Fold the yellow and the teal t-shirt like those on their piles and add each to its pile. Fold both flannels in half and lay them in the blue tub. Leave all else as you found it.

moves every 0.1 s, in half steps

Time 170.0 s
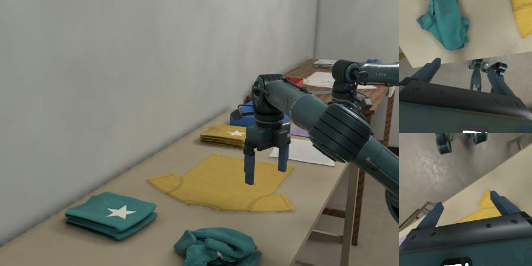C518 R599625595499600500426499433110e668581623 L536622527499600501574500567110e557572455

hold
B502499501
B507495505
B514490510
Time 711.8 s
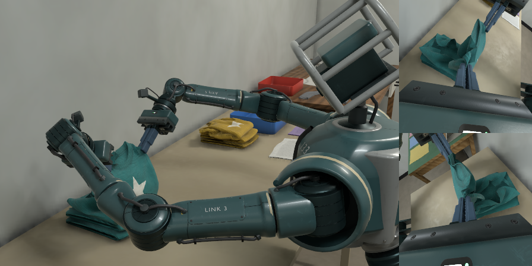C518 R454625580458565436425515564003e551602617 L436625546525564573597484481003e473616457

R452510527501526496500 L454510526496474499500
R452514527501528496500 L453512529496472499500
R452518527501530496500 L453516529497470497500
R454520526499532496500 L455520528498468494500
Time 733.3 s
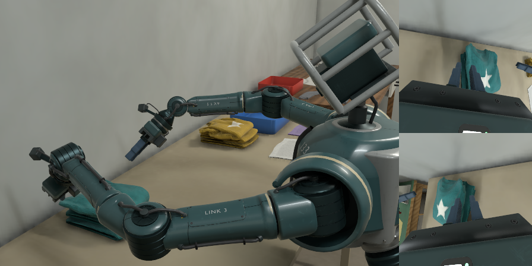C518 R443641610432569477510540591020e555599619 L409641544475569568564459565020e473618453

R517486507 L505486484
L500494494499500498500
R501500502 L500500500
hold
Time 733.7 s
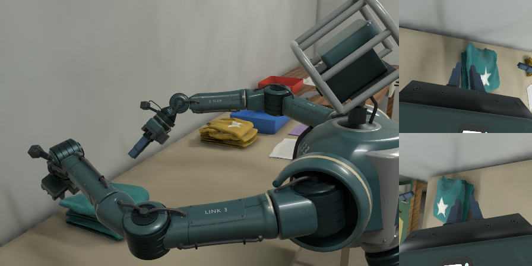C518 R445640610433570477511540591020e557598620 L410640542476570567564459565020e473617451

hold
hold
B500498500
B500495500
B500493500
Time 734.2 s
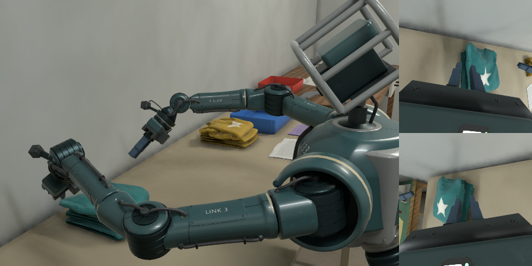C518 R445639611433570477511540591020e557598621 L410640543476570567564459565020e474617452

B500492500
B500490500
B500488500
B500486500
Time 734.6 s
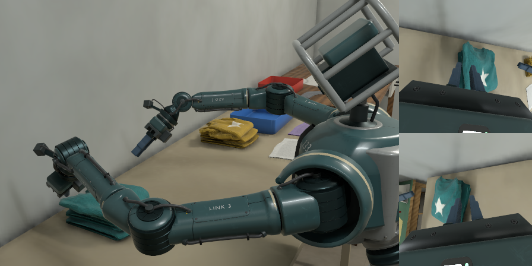C518 R447640615433570477511540591020e559598625 L412640547476570567564459565020e475617456

B500484500
B500482500
B500481501
B500479501
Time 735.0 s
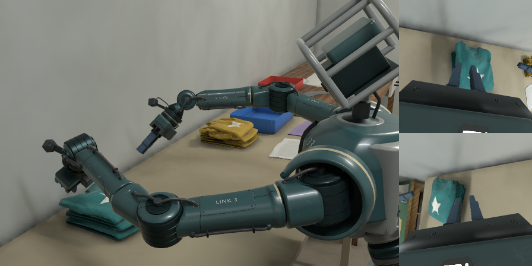C518 R450640621433570477511540591020e562598632 L415640553476570567564459565020e479617463

B500477500
B500476500
B500474500
B500473500
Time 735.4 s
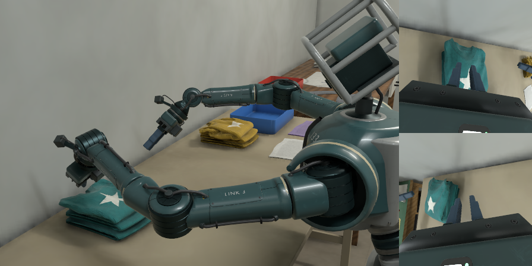C518 R455640630433570477511540591020e567598641 L420640562476570567564459565020e483617472

B500471500
B500470500
B500469501
B500467501
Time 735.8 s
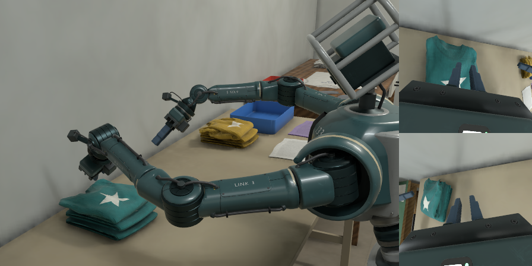C518 R460639642433570477511540591020e572598653 L426640574476570567564459565020e489617483

B500466500
B500465500
B500464500
B500463501
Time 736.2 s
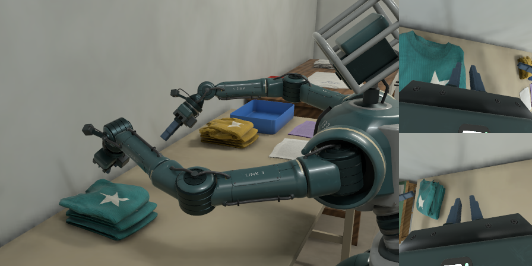C518 R467639655433570477511540591020e579598666 L432640587476570567564459566020e496617497

B500462501
B500461500
B500460500
B500460500
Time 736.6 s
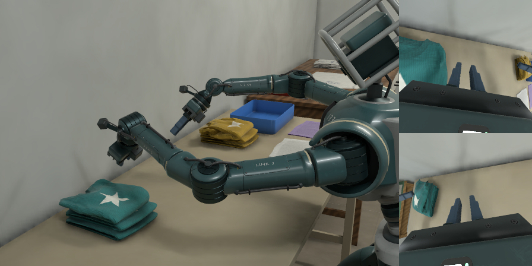C518 R474640670433570477510540591020e586598681 L440640602476570567563459566020e503617511

B501460501
B501460501
B500459500
B499458500
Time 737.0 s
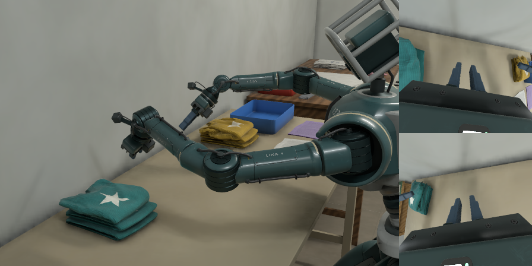C518 R482640686433570477510540591020e593598697 L447640617476570567563459566020e511617527

B500458500
B500458501
B500459500
B500459500
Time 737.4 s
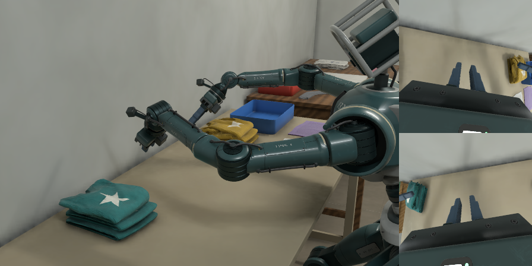C518 R490640702433570476510540591020e601598713 L455640633475570567563459566020e519617543

B500460500
B500460501
B500460501
B500460500
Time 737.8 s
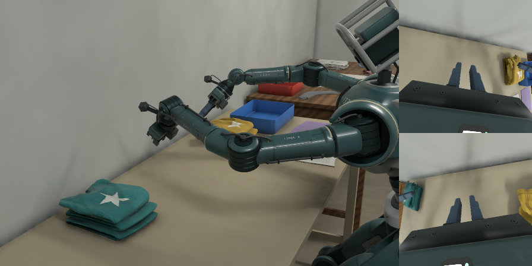C518 R497639717433570476510540591020e609598728 L463640648475570567563459566020e527617558

B500462500
B500462500
B501463501
B501464501
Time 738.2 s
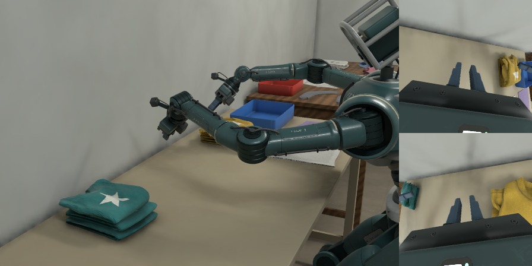C518 R504639732433570476510540591020e616598743 L470640663475570567563459566020e534617573

B500465500
B499465500
B500466500
B500468501
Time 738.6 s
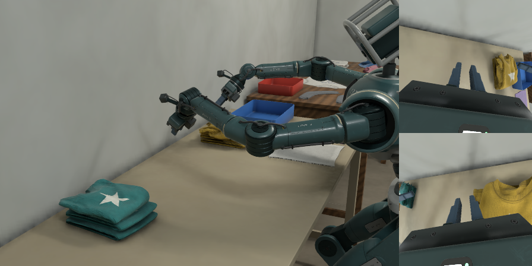C518 R511639745433570476510540591020e622598757 L477639677475570567563459566020e541617587

B500470500
B500471500
B500472500
B500474501
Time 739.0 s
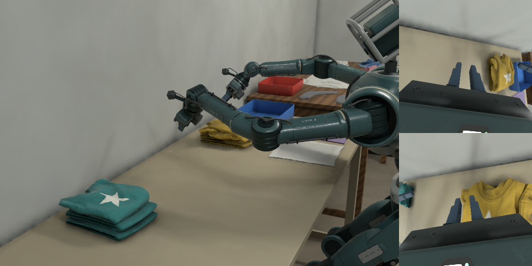C518 R516640757433570476510540591020e628598768 L482640688475570567563459566020e546617598

B500476500
B500477500
B500478500
B500479501
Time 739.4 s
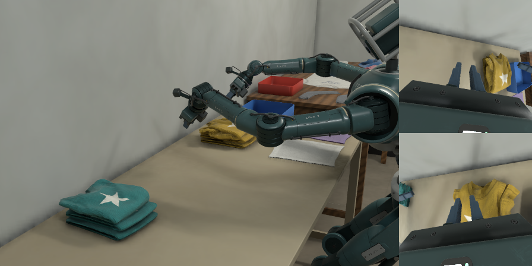C518 R520640765433570476510540591020e632598777 L486640697475570567563459566020e551617607

B500482500
B500484500
B500486500
B500487500
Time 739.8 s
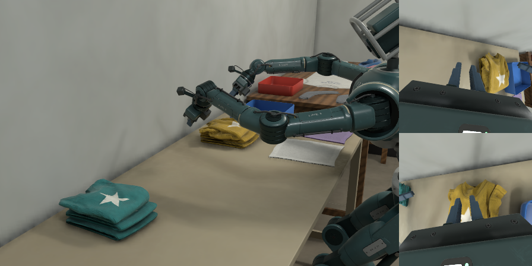C518 R524640772433570476510540591020e635598783 L489640703475570567563459566020e554617613

B500489500
B500491500
B500493500
B500495500
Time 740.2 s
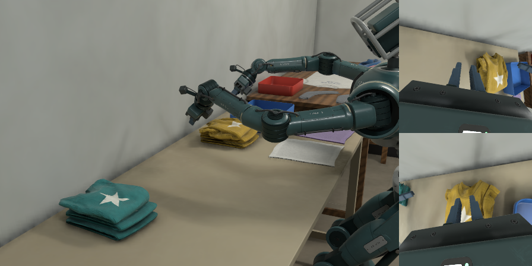C518 R525640776433570476510540591020e637598787 L491640707475570567563459566020e556617617

hold
B500499500
hold
hold
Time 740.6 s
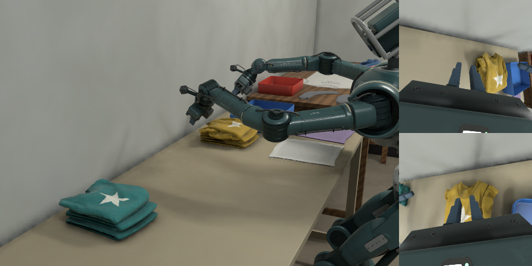C518 R526640776433570476510540591020e637598788 L491640707475570567563459566020e556617618

hold
R497502497502500499503 L501502502500500500503
R483512487506506500500 L510508516502502499500
R466524474513510500505 L519514530502502499505
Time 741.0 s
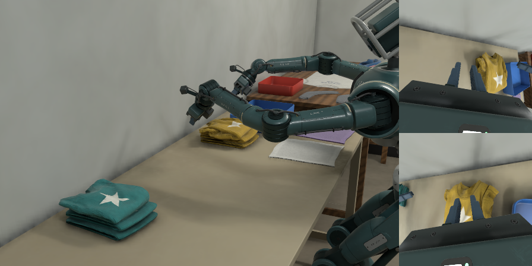C518 R524640775433571479511539592023e636597787 L492640709475570567563459566023e556618618

R455534461516514499500 L524520540504504499500
R450538458519516500504 L526520544504504501505
R447538457521516499500 L529522547504504501500
R448536459521516499504 L528522545504504501503
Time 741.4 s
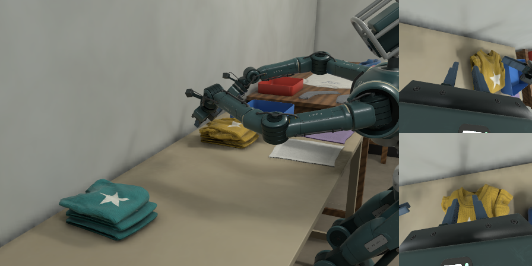C518 R514648766432573495521526594032e625595776 L498645718477568570565457563033e556621622

R452530464519516500500 L527520541504504499500
R459528467515514501500 L523518536504504499500
R476516481509508501500 L513510521
hold
